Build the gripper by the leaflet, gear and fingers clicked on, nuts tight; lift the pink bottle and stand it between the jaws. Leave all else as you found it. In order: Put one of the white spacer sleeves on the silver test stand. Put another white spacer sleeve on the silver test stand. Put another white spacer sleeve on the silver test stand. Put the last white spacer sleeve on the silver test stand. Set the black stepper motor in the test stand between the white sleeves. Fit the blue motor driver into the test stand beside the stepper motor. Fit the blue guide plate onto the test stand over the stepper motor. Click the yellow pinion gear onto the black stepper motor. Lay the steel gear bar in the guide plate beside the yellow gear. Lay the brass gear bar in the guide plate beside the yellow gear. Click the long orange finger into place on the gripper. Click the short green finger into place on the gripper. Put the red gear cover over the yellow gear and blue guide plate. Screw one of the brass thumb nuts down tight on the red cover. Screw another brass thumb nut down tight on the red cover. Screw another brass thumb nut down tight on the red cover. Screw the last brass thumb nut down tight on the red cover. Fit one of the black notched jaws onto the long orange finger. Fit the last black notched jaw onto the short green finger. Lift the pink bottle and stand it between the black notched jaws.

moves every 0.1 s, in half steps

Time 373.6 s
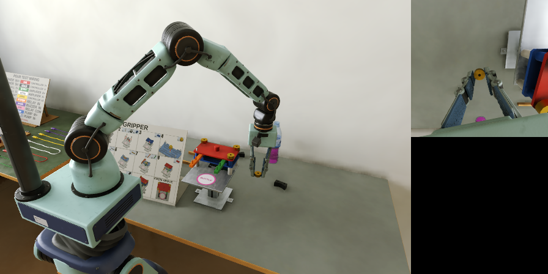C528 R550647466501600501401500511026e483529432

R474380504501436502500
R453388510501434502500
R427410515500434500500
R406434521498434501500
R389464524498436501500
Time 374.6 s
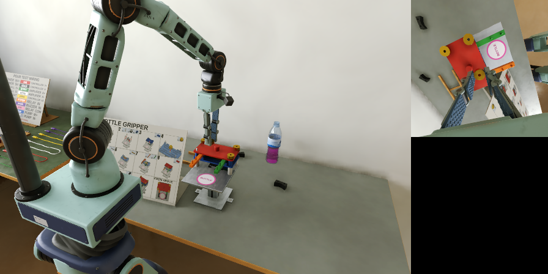C528 R505620475500600500445500416026e446505425

R427518515501476502500
R460522506500488503500
R485516503500496503500
hold
hold
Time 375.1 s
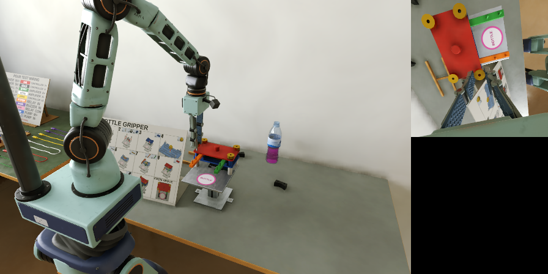C528 R492624478499600500460499408026e442504426

hold
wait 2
R501502502
R502506503
R502510503502500499500
R501510502
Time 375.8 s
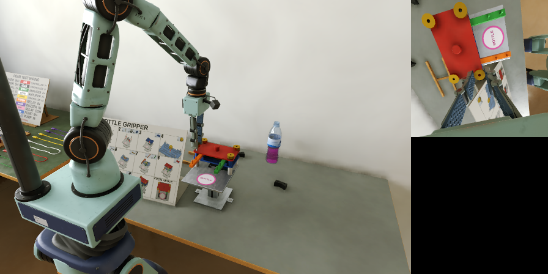C528 R492625478499600500459500409026e443504426

R501510502
R501510502
R500512500
R500512500
R500508500
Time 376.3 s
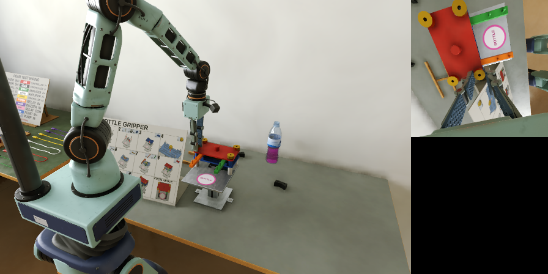C528 R492628478500600500459500409026e445505427

hold
hold
R500504500500534500500
R500504500500570500500
R500504500500598500500
